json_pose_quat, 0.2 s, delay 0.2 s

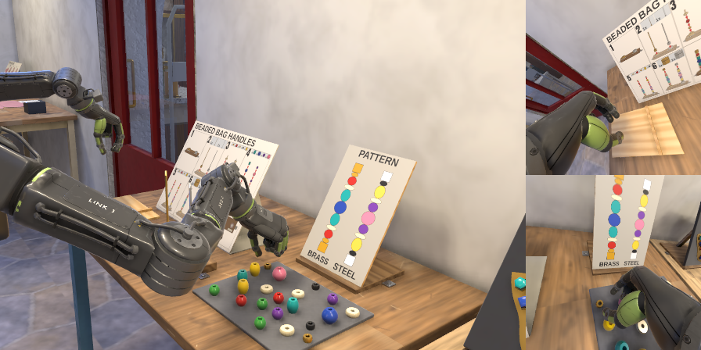R 605 -251 59, 20 23 -95, 74 -67 -1, 16, tips 15 25 124, 15 68 126, 6 43 74, -10 41 66, -22 39 59. L 522 331 207, 1 0 -100, -99 -17 -1, 25, tips 15 -27 125, 23 -67 125, 6 -66 126, -10 -40 66, -21 -39 60. Base. Camera -145 -1018 547, 66 70 -27, 73 -69 2
{"right": {"position": [0.605, -0.251, 0.059], "rotation": [0.065, -0.903, -0.401, -0.139], "gripper": 0.016, "thumb": [0.015, 0.025, 0.124], "index": [0.015, 0.068, 0.126], "middle": [0.006, 0.043, 0.074], "ring": [-0.010, 0.041, 0.066], "little": [-0.022, 0.039, 0.059]}, "left": {"position": [0.522, 0.331, 0.207], "rotation": [0.002, -0.765, 0.644, -0.004], "gripper": 0.025, "thumb": [0.015, -0.027, 0.125], "index": [0.023, -0.067, 0.125], "middle": [0.006, -0.066, 0.126], "ring": [-0.010, -0.040, 0.066], "little": [-0.021, -0.039, 0.060]}, "base": [0.000, 0.000, 0.000]}

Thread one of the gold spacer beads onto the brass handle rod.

{"right": {"position": [0.608, -0.248, 0.055], "index": [0.014, 0.069, 0.126], "middle": [0.006, 0.043, 0.073], "little": [-0.021, 0.039, 0.060]}, "left": {"middle": [0.006, -0.067, 0.125], "little": [-0.021, -0.039, 0.059]}}
